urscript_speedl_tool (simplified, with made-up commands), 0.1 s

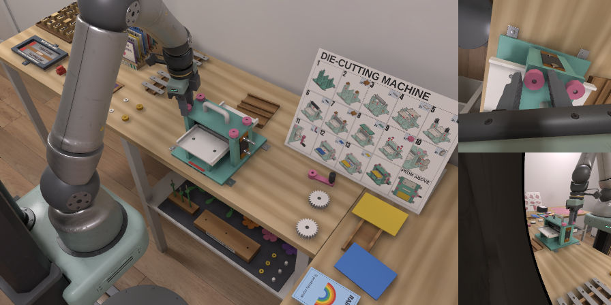R -160 836 935, 1 100 0, 29 0 96, 33. Camera 981, -4 74 67, 100 5 0

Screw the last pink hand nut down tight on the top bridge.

speedl(in_tool([0.002, -0.009, 0.005, -0.02, 0.00, -2.12]), a=5)
rq_move(177)
